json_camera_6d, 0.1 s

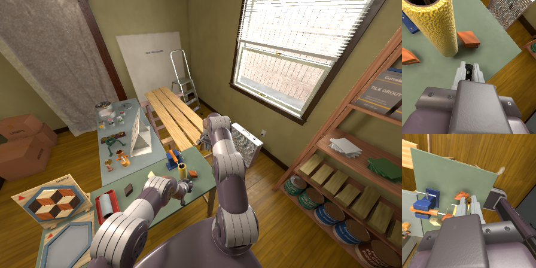R 45 103 951, 0 73 68, 85 36 -39, 13. L -85 340 932, 16 12 98, 97 17 -18, 18. Base. Camera 1810, 0 -74 -68
{"right": {"position": [0.045, 0.103, 0.951], "rotation": [0.530, -0.577, 0.621, 0.848, 0.362, -0.388], "gripper": 0.013}, "left": {"position": [-0.085, 0.340, 0.932], "rotation": [0.189, -0.978, 0.092, 0.968, 0.170, -0.182], "gripper": 0.018}, "base": [0.000, 0.000, 0.000]}

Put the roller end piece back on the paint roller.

{"right": {"position": [0.045, 0.103, 0.951], "rotation": [0.530, -0.577, 0.621, 0.848, 0.362, -0.387], "gripper": 0.000}, "left": {"position": [-0.088, 0.300, 0.902], "rotation": [0.183, -0.979, 0.095, 0.971, 0.164, -0.176], "gripper": 0.000}, "base": [0.000, 0.000, 0.000]}
